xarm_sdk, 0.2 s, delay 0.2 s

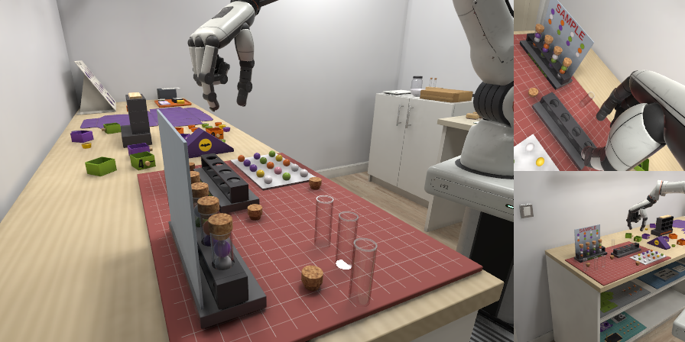R 682 -288 191, -1 1 -100, 98 19 0, 32, tips 21 29 177, 22 104 178, 9 62 105, -14 57 94, -30 56 85. Camera 1007 302 277, -52 -78 -35, -83 56 -2
arm.set_servo_cartesian([681.5, -288.1, 191.2, -179.8, -0.5, 101.0])
arm.set_gripper_position(202)
arm.move_thumb(20.9, 29.0, 176.7)
arm.move_index(21.6, 103.7, 177.8)
arm.move_middle(8.7, 61.5, 105.2)
arm.move_ring(-14.2, 57.1, 93.7)
arm.move_little(-30.5, 55.6, 84.7)

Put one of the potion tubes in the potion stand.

arm.set_servo_cartesian([780.0, -263.9, 173.1, -181.1, -0.1, 103.0])
arm.set_gripper_position(205)
arm.move_thumb(21.0, 28.5, 176.8)
arm.move_index(21.4, 103.9, 177.8)
arm.move_middle(8.6, 62.1, 104.5)
arm.move_ring(-14.3, 57.1, 93.8)
arm.move_little(-30.1, 55.3, 84.5)
